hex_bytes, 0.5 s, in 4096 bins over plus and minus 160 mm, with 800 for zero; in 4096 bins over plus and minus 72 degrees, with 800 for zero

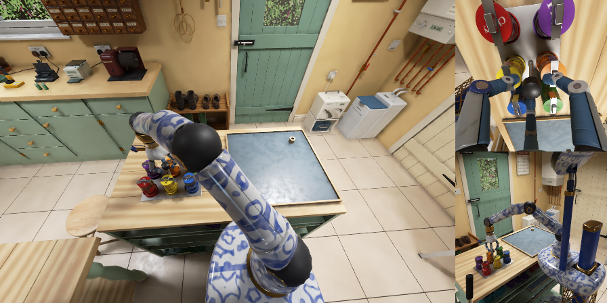R -282 596 419, 1 100 1, 50 -2 86, 45, tips 0 -31 146, 26 15 147, -26 15 146. Base. Head -4 50. Camera 743, 0 76 64, 100 0 0

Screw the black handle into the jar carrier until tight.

8017FB80080A8081C5AE5800800800800800800800800800800800800800800
